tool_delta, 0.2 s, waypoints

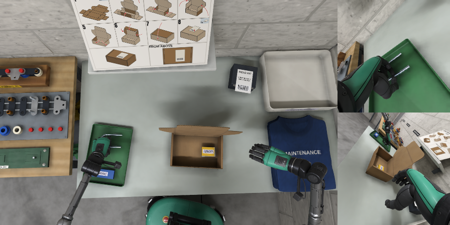R 384 1044 19, -16 97 20, -93 -21 30, 60, tips 15 9 124, 21 84 125, 4 85 125, -13 85 122, -28 87 109. L -293 1208 76, 0 100 -1, -6 -1 -100, 0, tips 18 -37 106, 19 -55 108, 6 -44 64, -10 -41 58, -21 -40 52. Base. Camera 1211, 0 98 20, 100 0 0

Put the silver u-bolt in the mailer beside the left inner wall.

R500500500500500500501t500500500i500500500m500500500r500500500 L500500489500500500500t501487493i503514491m500499498r499500499l500499499 B500500500
